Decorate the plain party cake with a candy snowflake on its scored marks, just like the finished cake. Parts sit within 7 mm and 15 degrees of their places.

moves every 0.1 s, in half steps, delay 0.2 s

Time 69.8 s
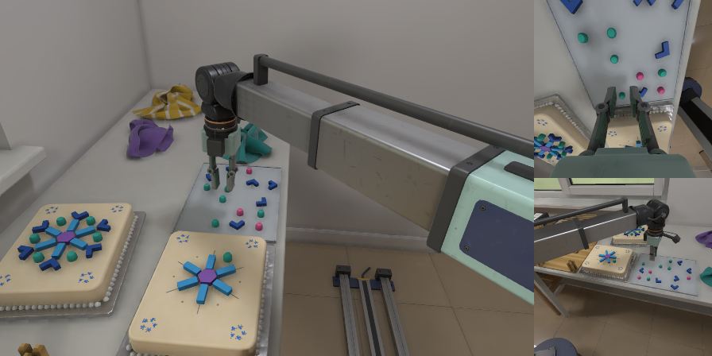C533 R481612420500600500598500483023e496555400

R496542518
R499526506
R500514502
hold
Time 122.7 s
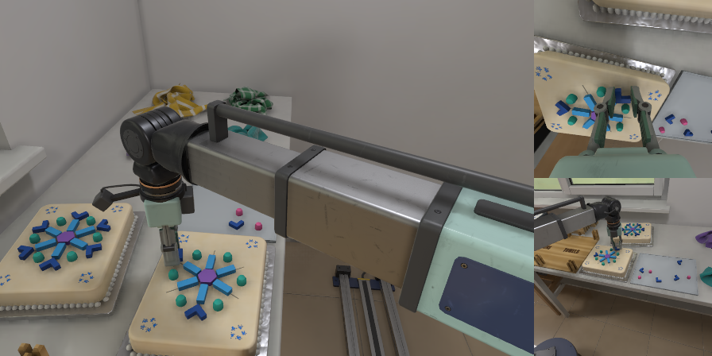C533 R464616366500600500480500598025e484557351

hold
hold
hold
R500496500
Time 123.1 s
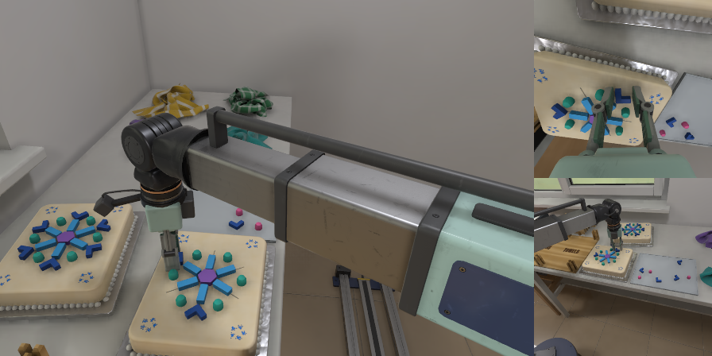C533 R464617366500600500479500598030e484559351

R500492500
R500480500
R501468504
R512460521500502500500
R528458543
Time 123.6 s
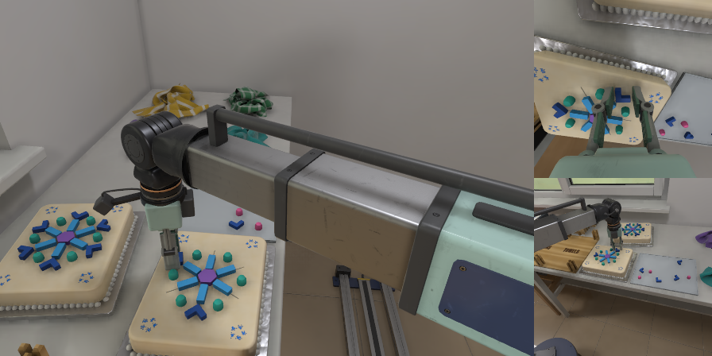C533 R464616366500600500479500598030e484558351

R546466573500504500500
R561476599
R570486613500504500500
R575492620500504500500
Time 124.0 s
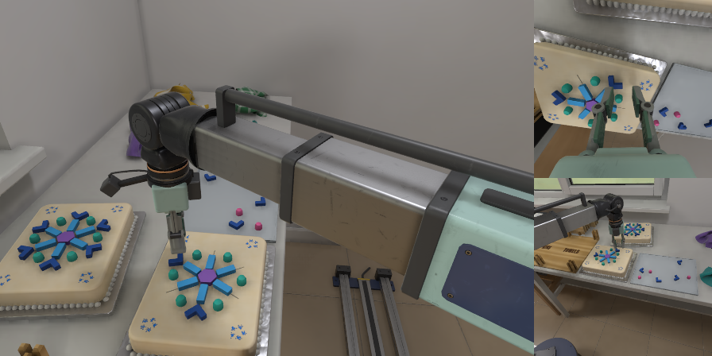C533 R467610372500600500480500598030e487553356

R577498620500504500500
R579502623
R579508623500504500500
R577512622
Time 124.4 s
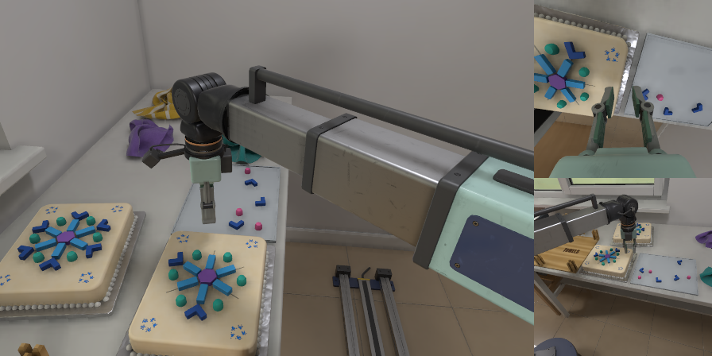C533 R479608390500600500483500598030e497551372

R575520620500504498500
R574530618500504498500
R566544604
R557556588502504500500
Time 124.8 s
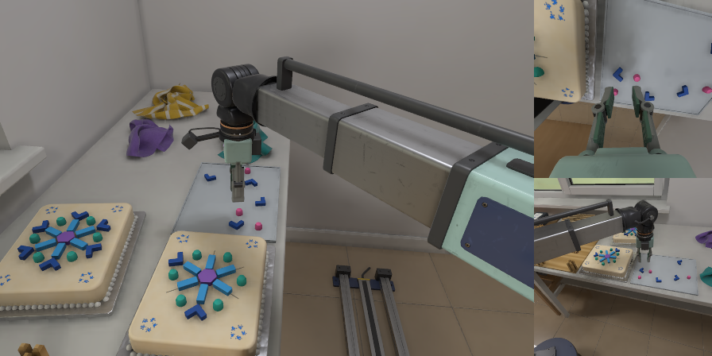C533 R491610410500600499484501599030e507553390

R539560559
R523556535
R509542516
R503528505
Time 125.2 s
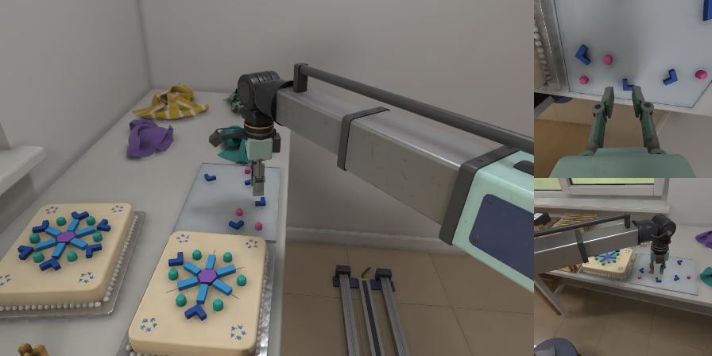C533 R501618425500600499486501599030e515560404

hold
hold
hold
hold
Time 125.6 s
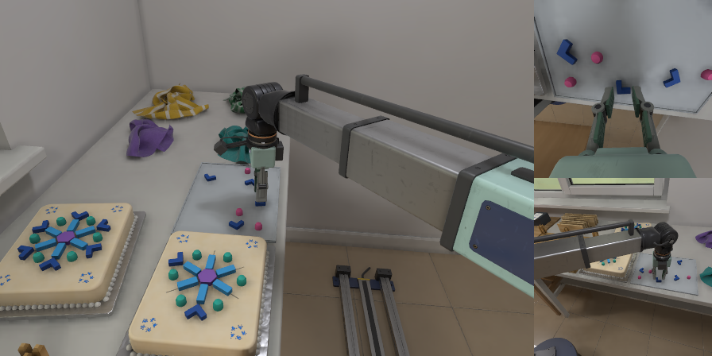C533 R502623427500600500487500599030e516564406

hold
R496504501
R494508501
R494518501500498500500
R496526501
R498528500
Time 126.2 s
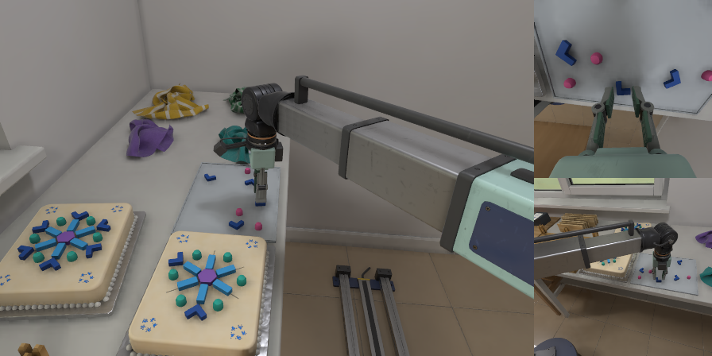C533 R502624427500600500487500599030e515565406

R500524500
R500514500
hold
hold
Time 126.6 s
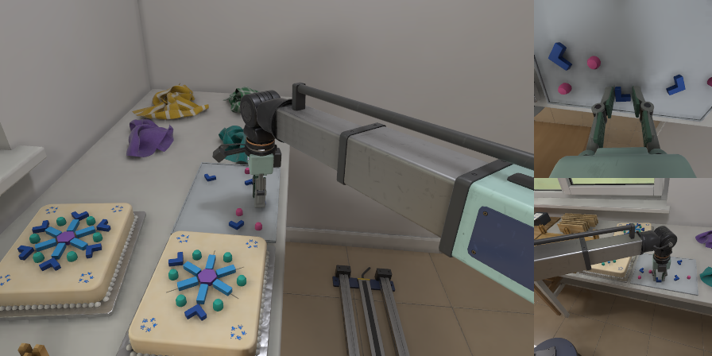C533 R501628427500600500486500599030e515568406

R500502500500500500493
hold
hold
hold
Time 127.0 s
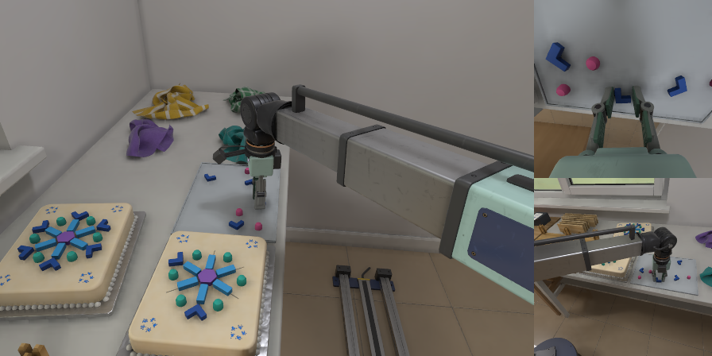C533 R501629427500600500486500599030e515569406

R500500502
R500490502500500500497
R498476500
R497456493500494500500
R493440484500486500500
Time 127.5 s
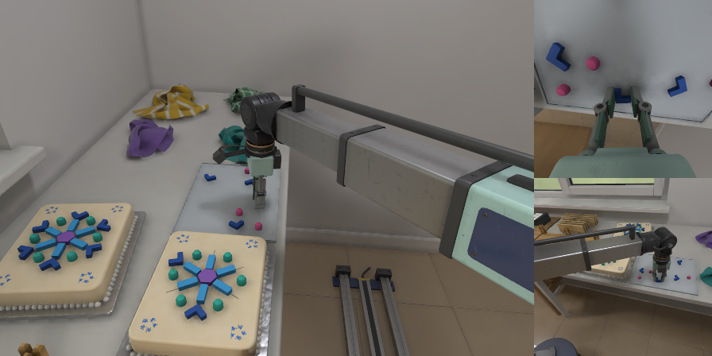C533 R501629427500600500486500599025e515569406

R483434462500476500500
R470434437500468500500
R460442410500460500500
R451454394500456500500
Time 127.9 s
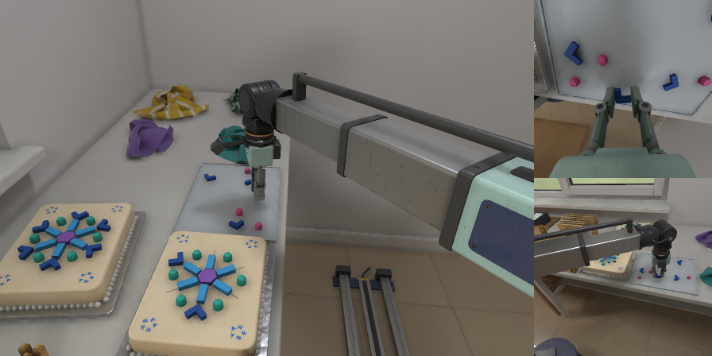C533 R500621425500600500480500598025e514562404

R445466382500454500500
R444474378500454500500
R442482378500454500500
R442486378500454500500
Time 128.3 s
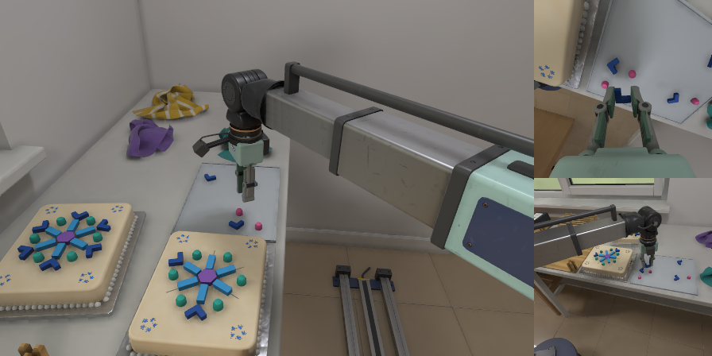C533 R493612409500600500458500591025e508554389

R442490376498452500500
R442492376498452500500
R443494374498452500500
R443496374500454500500
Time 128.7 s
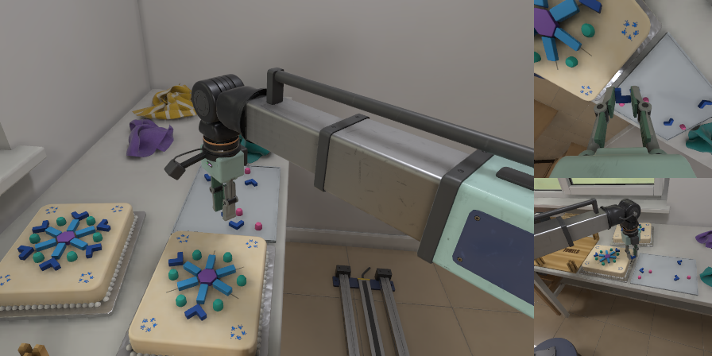C533 R483610389500600500436500577025e501552371

R443498374500454500500
R442500378500454502500
R444502384498456502500
R450506396498460502500
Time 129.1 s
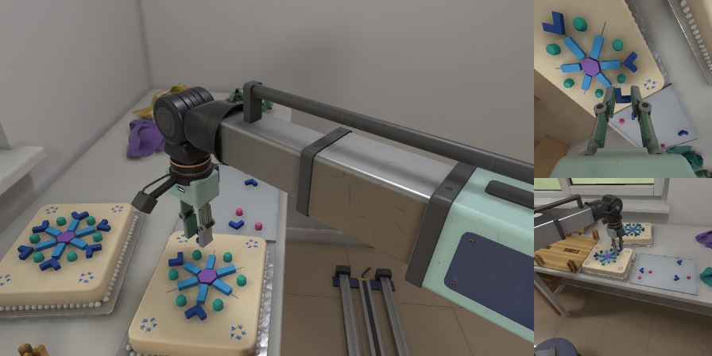C533 R474609369501600501418500557025e493551353

R462512417498470500500
R473518441500480500500
R485518466
R493514484
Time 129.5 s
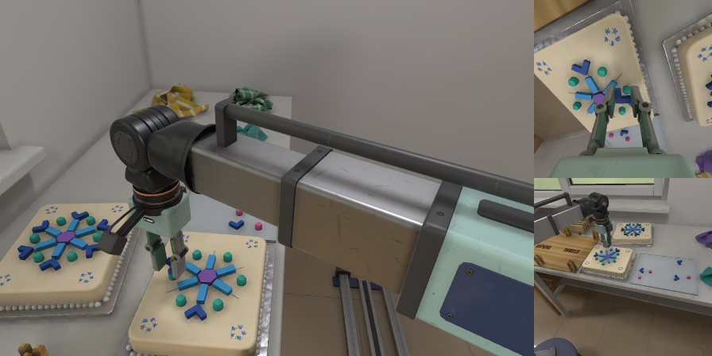C533 R465610352500600500407500537025e486552338

hold
R498504498
hold
hold
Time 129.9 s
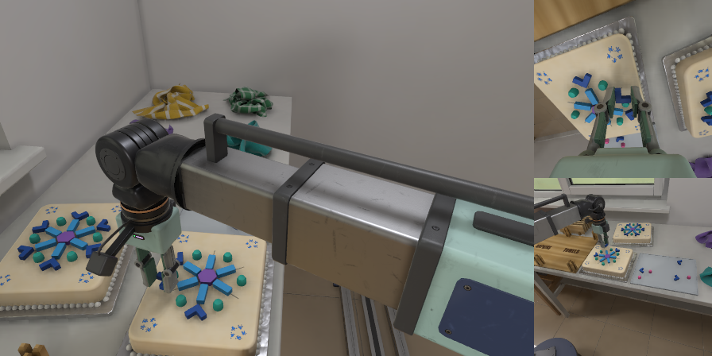C533 R463612347500600500406500533025e485554334

R500512500
R500522500498498500500
R500530500
R498530500
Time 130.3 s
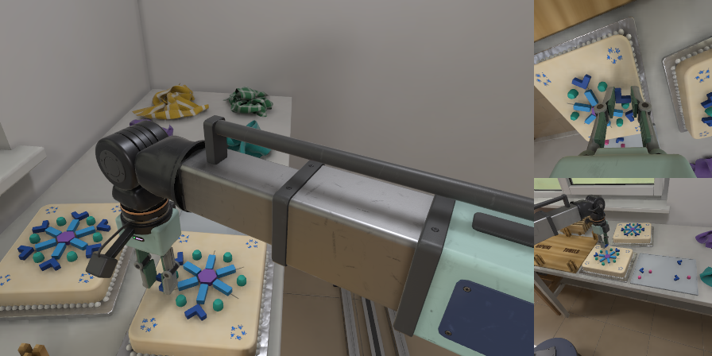C533 R463613347500600500406500533025e485555334

R498522500
R500516500502500500505
hold
hold
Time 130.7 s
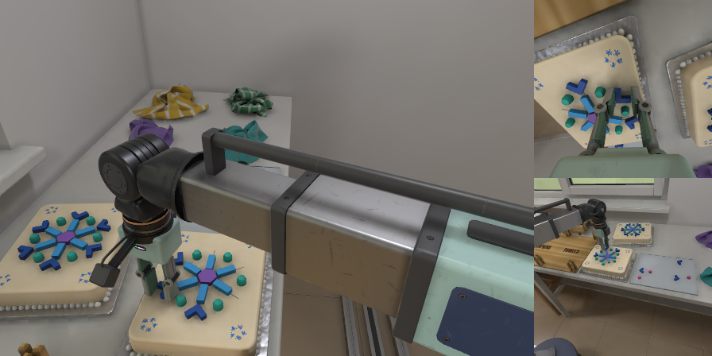C533 R463617347500600499405500532025e484558335

R500502500500500500500
hold
R500498500
R500492500
R500480500
R502470502
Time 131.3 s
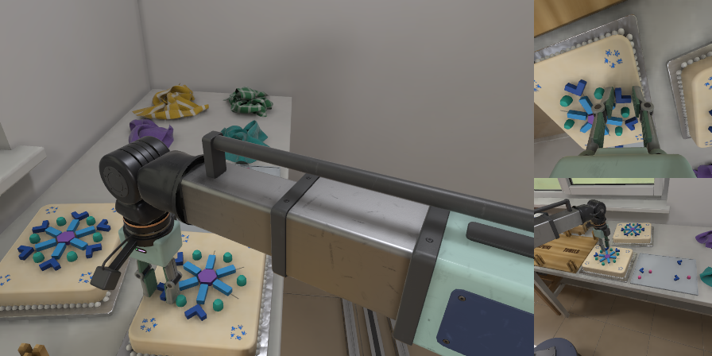C533 R463618347500600500405500532030e485559334

R508462518500504500500
R516458540500508500500
R530464570500512500500
R542474594500514500500
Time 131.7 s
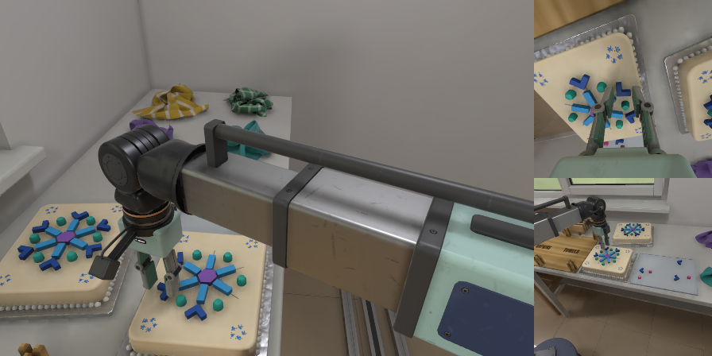C533 R464613349500600500406500533030e485556335

R550486611500516500500
R553492617500516500500
R555498620500518500500
R555502620500518500500
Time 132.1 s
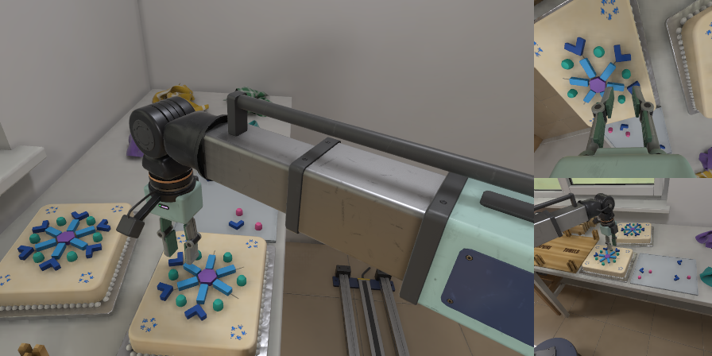C533 R470609363500600500408500540030e490552346

R555506620500518500500
R555512620500516500500
R553520619502516498500
R552530615502516498500
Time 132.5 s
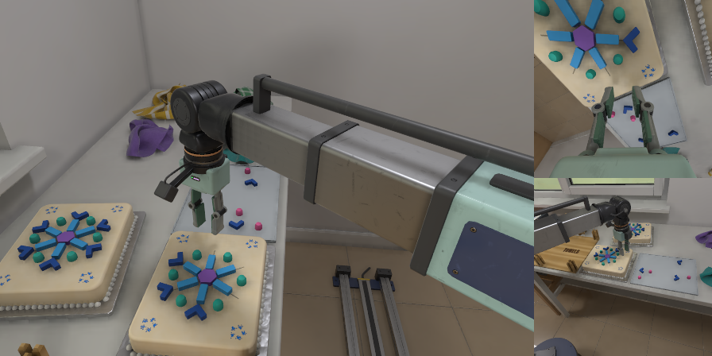C533 R479609383500600499413500549030e497552363

R546544602502516498500
R538556583500514500500
R525558554500512500500
R516554532
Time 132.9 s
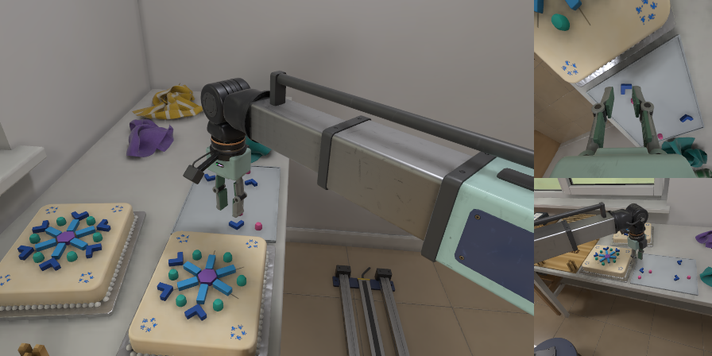C533 R487615400500600500418500557030e503555380

R507540514
R503526505
hold
hold
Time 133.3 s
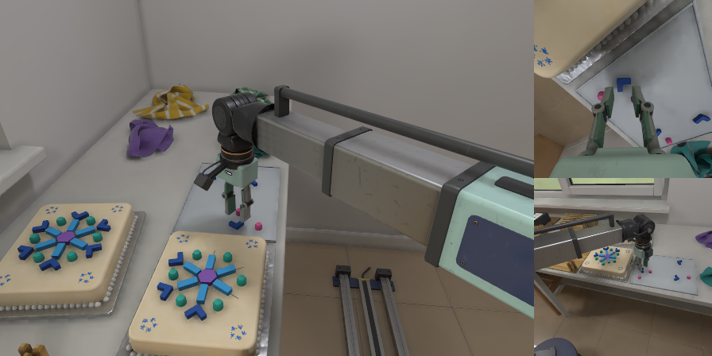C533 R490623406500600499420500560030e506563387

hold
hold
R498514500
R498528500
R498534500
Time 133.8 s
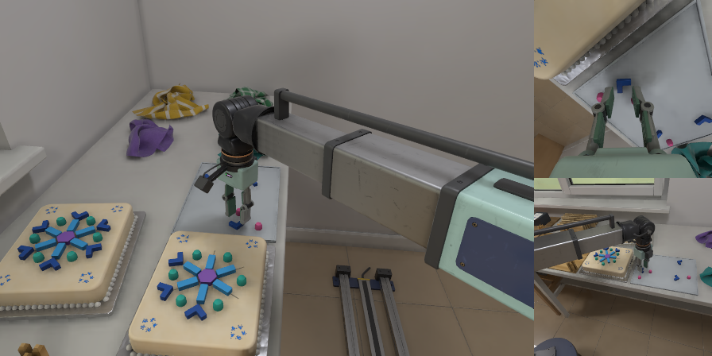C533 R490624406500600500420500560030e506564387

R500528500
R500516500
hold
hold
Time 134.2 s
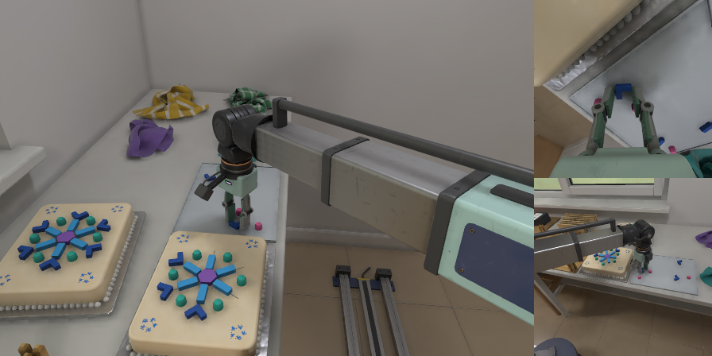C533 R490629406500600500420500560030e505568387

R500502500500500500493
hold
hold
R500502500500500500490
R500500500
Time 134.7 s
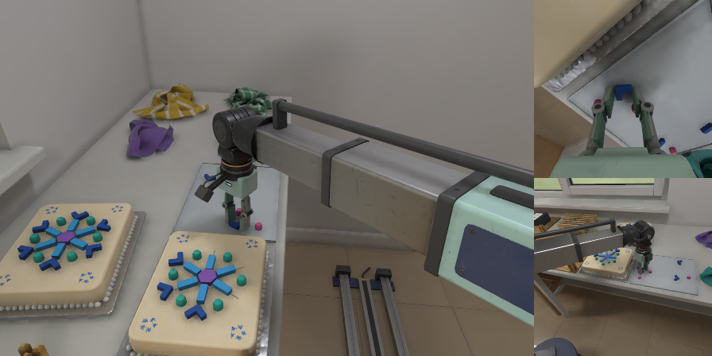C533 R490629406500600500420500560030e506569387

R500490500
R500476500
R498454498500502500507
R498436491500506500500
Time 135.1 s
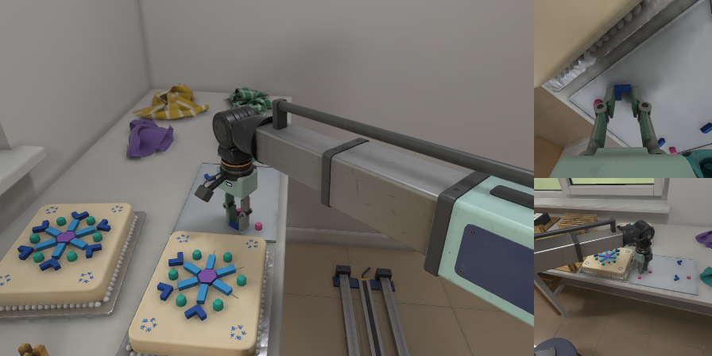C533 R490629406500600500420500560025e506569387

R492420468500512500500
R486416442500516500500
R478426410500520500500
R471446386500522500500
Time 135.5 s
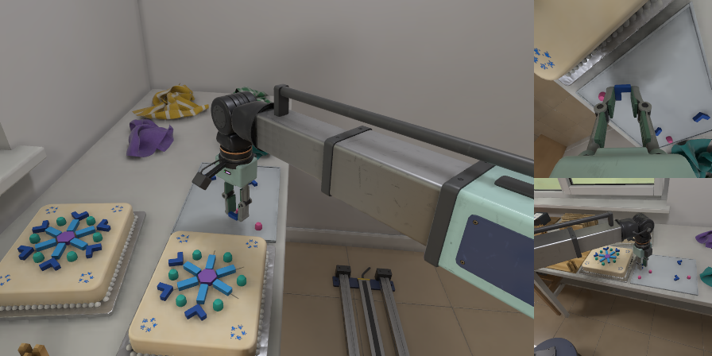C533 R490620405500600500422500562025e505561385

R470468377500522500500
R472486382500518500500
R476504407498514500500
R483516433498510500500
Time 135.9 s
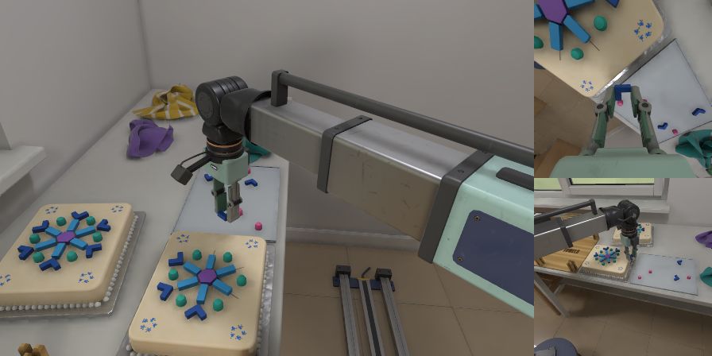C533 R485610388500600500429500571025e503552370

R491520463
R495516483
hold
hold
